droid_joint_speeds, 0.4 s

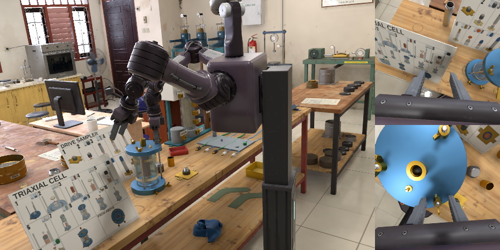R joints 110 22 -119 99 -67 15 -39, 475 -86 234, 0 0 -100, 42 -91 0, 44. L joints -25 120 39 135 -65 -2 -22, 456 248 376, 50 0 -86, 0 -100 0, 50. Torso joints 813. Base. Camera -298 1284 759, 39 -88 -28, -92 -38 -8

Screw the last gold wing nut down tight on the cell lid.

[0.03, 0.00, -0.04, 0.03, 0.05, 0.00, 0.03, 1.00, 0.00, -0.01, 0.00, 0.01, 0.00, 0.00, 0.00, 0.55, 0.001, 0.000, 0.000, 0.000]
